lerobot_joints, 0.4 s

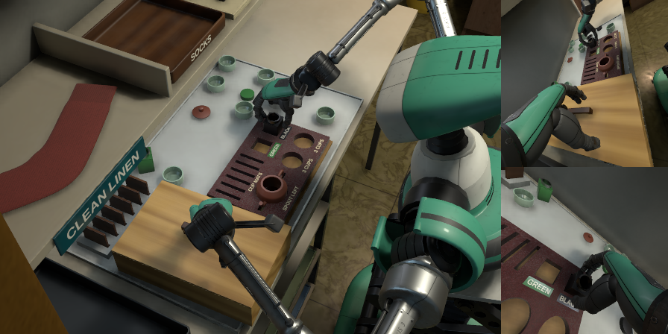R joints -14 138 42 129 79 -58 90, 517 -136 866, 2 0 -100, 99 -10 2, 49, tips 15 14 124, 24 78 125, 6 78 125, -10 41 58, -22 41 53. L joints 143 84 -100 109 124 -82 -36, 467 298 957, -1 -1 -100, -42 91 0, 81, tips 15 1 124, 23 -95 125, 6 -94 125, -10 -40 66, -21 -39 60. Torso joints 103. Base. Camera 202 840 1866, 24 -61 -76, -93 -36 0
{"right_j1.pos": -13.8, "right_j2.pos": 138.3, "right_j3.pos": 42.3, "right_j4.pos": 129.1, "right_j5.pos": 78.6, "right_j6.pos": -57.7, "right_j7.pos": 89.8, "right_grip.pos": 51, "right_thumb_x.pos": 15.4, "right_thumb_y.pos": 14.3, "right_thumb_z.pos": 124.4, "right_index_x.pos": 23.9, "right_index_y.pos": 78.2, "right_index_z.pos": 125.3, "right_middle_x.pos": 6.4, "right_middle_y.pos": 78.1, "right_middle_z.pos": 125.3, "right_ring_x.pos": -10.2, "right_ring_y.pos": 40.5, "right_ring_z.pos": 58.3, "right_little_x.pos": -22.3, "right_little_y.pos": 41.1, "right_little_z.pos": 53.1, "left_j1.pos": 143.0, "left_j2.pos": 84.4, "left_j3.pos": -99.9, "left_j4.pos": 109.0, "left_j5.pos": 124.1, "left_j6.pos": -81.7, "left_j7.pos": -35.7, "left_grip.pos": 84, "left_thumb_x.pos": 15.0, "left_thumb_y.pos": 1.2, "left_thumb_z.pos": 124.2, "left_index_x.pos": 23.4, "left_index_y.pos": -94.7, "left_index_z.pos": 125.3, "left_middle_x.pos": 6.2, "left_middle_y.pos": -94.1, "left_middle_z.pos": 125.3, "left_ring_x.pos": -9.8, "left_ring_y.pos": -40.3, "left_ring_z.pos": 66.1, "left_little_x.pos": -21.0, "left_little_y.pos": -39.3, "left_little_z.pos": 59.8, "t1.pos": 103.2, "forward.pos": 0.0, "left.pos": 0.0, "turn_left.pos": 0.0}

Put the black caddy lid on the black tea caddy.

{"right_j1.pos": -13.6, "right_j2.pos": 135.1, "right_j3.pos": 46.1, "right_j4.pos": 128.5, "right_j5.pos": 81.4, "right_j6.pos": -61.5, "right_j7.pos": 85.7, "right_grip.pos": 52, "right_thumb_x.pos": 15.4, "right_thumb_y.pos": 14.7, "right_thumb_z.pos": 124.4, "right_index_x.pos": 23.8, "right_index_y.pos": 78.7, "right_index_z.pos": 125.3, "right_middle_x.pos": 6.3, "right_middle_y.pos": 78.7, "right_middle_z.pos": 125.2, "right_ring_x.pos": -10.2, "right_ring_y.pos": 40.3, "right_ring_z.pos": 62.7, "right_little_x.pos": -21.3, "right_little_y.pos": 38.5, "right_little_z.pos": 57.0, "left_j1.pos": 143.2, "left_j2.pos": 84.4, "left_j3.pos": -99.7, "left_j4.pos": 109.0, "left_j5.pos": 124.1, "left_j6.pos": -81.9, "left_j7.pos": -35.5, "left_grip.pos": 84, "left_thumb_x.pos": 15.1, "left_thumb_y.pos": 1.3, "left_thumb_z.pos": 124.2, "left_index_x.pos": 23.4, "left_index_y.pos": -94.7, "left_index_z.pos": 125.3, "left_middle_x.pos": 6.2, "left_middle_y.pos": -93.5, "left_middle_z.pos": 125.3, "left_ring_x.pos": -9.8, "left_ring_y.pos": -40.4, "left_ring_z.pos": 66.1, "left_little_x.pos": -21.7, "left_little_y.pos": -39.4, "left_little_z.pos": 59.3, "t1.pos": 102.2, "forward.pos": 0.1, "left.pos": 0.0, "turn_left.pos": 0.0}
